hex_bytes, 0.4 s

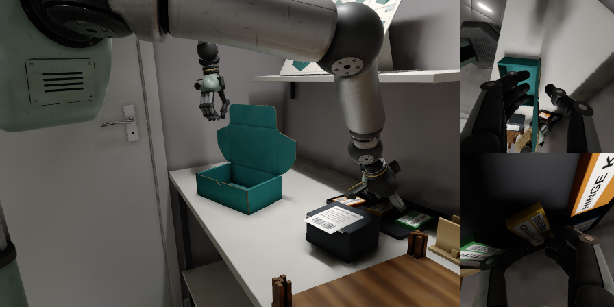R 427 379 783, 50 79 35, -24 -26 93, 24, tips 0 -22 143, 23 29 147, 0 19 145, -23 19 145. L -54 150 1111, 9 99 -9, 72 0 70, 25, tips 0 23 145, 23 -21 147, 0 -20 146, -23 -21 147. Base. Camera 1186, -1 26 97, 100 6 0

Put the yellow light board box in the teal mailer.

800800800800800800DE480077284980083681780083C81F80083781B800800800800800800CC0800800800800800800800800800800800800800800800
